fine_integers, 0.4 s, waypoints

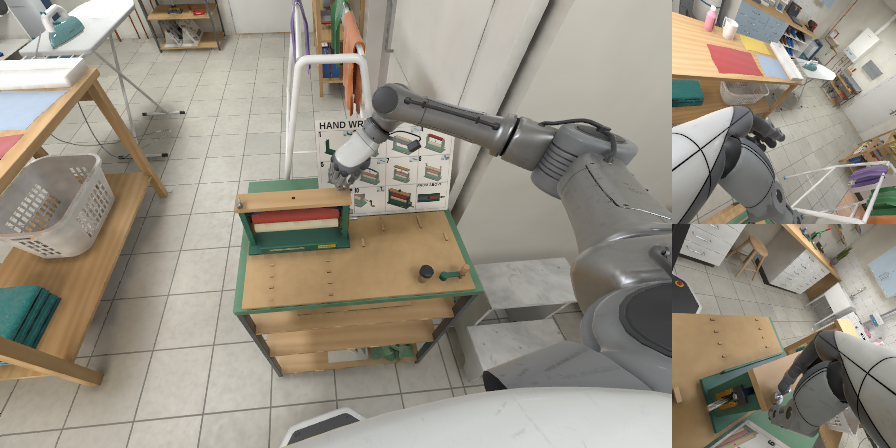R 659 -214 207, 25 8 -96, -34 94 -1, 9, tips 16 32 134, 17 69 135, 6 48 80, -11 43 72. L 589 238 644, 61 -69 -39, -58 -72 37, 104, tips 9 10 133, 25 -112 135, 6 -113 135, -11 -113 131. Base. Head -17 52. Camera 127 -23 755, 59 -18 -79, -29 -96 0
65918,-21416,20670,-4988,28344,525,943,1557,3241,13414,1676,6851,13546,632,4758,8014,-1067,4348,7159,58948,23770,64435,21346,-4725,11677,10370,877,988,13310,2492,-11247,13484,648,-11253,13532,-1139,-11327,13128,0,0,0,-2991,9021

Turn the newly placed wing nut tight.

65931,-21274,20732,8868,29646,-161,704,1573,3433,13390,1576,6778,13533,620,4739,7987,-1069,4347,7166,58992,23792,64409,21349,-4721,11681,10370,877,987,13310,2493,-11248,13484,648,-11251,13532,-1139,-11327,13128,1,-20,6,-2935,8956
